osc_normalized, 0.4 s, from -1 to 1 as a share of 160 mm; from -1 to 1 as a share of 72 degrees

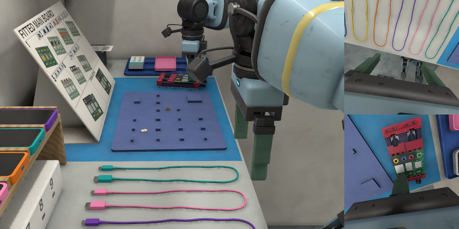R 433 -420 39, 0 -1 -100, -22 -97 1, 0. L 403 227 142, 0 0 -100, 0 -100 0, 110. Base. Camera 537 722 426, -3 -91 -41, -100 4 0

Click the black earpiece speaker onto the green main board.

[0.008, -0.001, 0.091, 0.000, 0.003, -0.001, 0.64, 0.000, 0.000, 0.000, 0.000, 0.000, 0.000, -1.00, 0.000, 0.000, 0.000]
